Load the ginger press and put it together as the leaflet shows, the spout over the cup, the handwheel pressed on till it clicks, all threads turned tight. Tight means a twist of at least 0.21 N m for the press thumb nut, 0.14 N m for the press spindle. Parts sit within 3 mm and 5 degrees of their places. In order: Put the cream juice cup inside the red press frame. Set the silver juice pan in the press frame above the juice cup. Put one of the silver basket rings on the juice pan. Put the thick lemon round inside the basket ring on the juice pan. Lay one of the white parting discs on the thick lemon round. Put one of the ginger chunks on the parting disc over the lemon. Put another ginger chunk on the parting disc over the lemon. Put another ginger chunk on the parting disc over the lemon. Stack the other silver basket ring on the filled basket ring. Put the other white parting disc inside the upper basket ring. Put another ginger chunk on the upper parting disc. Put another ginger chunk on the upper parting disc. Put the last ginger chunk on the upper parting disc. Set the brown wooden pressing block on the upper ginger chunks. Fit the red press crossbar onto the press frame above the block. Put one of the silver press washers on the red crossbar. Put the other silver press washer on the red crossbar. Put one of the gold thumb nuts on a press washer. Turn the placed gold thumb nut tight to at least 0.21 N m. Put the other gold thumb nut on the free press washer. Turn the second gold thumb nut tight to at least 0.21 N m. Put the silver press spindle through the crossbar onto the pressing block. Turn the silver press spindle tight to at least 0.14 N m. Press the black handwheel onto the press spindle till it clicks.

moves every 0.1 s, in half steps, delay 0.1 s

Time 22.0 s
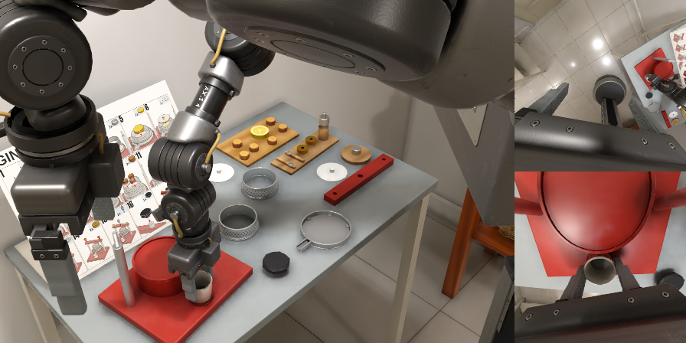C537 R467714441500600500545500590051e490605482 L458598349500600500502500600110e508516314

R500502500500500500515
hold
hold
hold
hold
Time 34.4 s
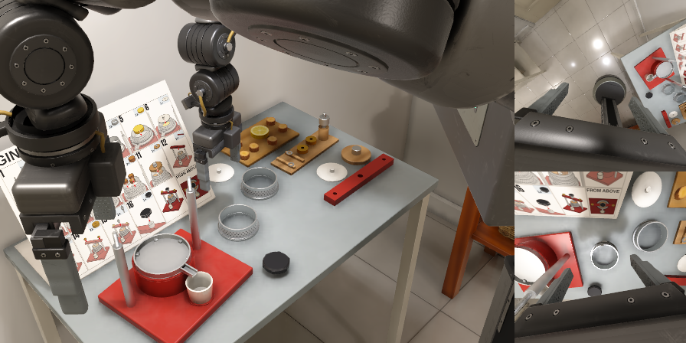C537 R477691498499600500553500585104e502582538 L458598349500600500502500600110e508516314

R524588492500512500500
R509568497e501544482
R504546499
R500522498
R500508500500502500500
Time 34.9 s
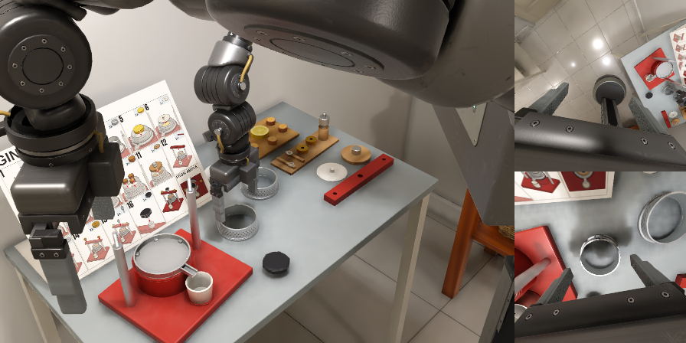C537 R483709495500600500560500580104e502595534 L457598349500600500502500600110e508516314

R500500500
hold
hold
R500512500
R500528500
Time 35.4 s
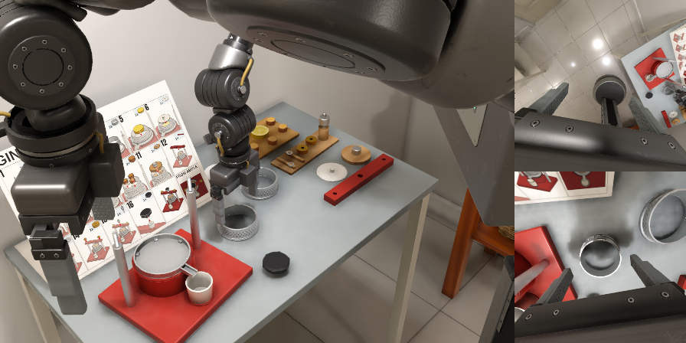C537 R484710495500600500561500579104e502596533 L458598349500600500502500600110e508516314

R502542500
R500544500
R500538498
R500528500
R500514500
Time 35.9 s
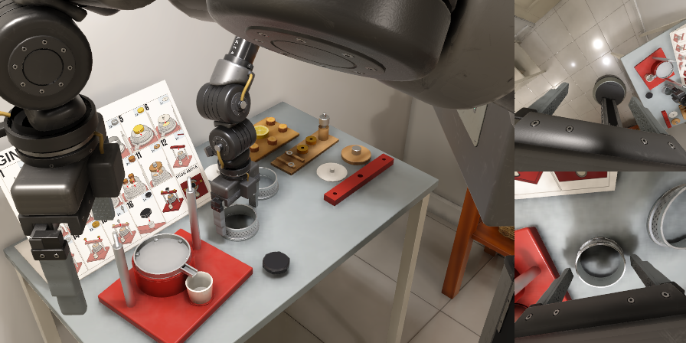C537 R484719495500600500561500579104e503602530 L458598349500600500502500600110e508516314

hold
hold
R500500500500500500472
hold
hold
hold
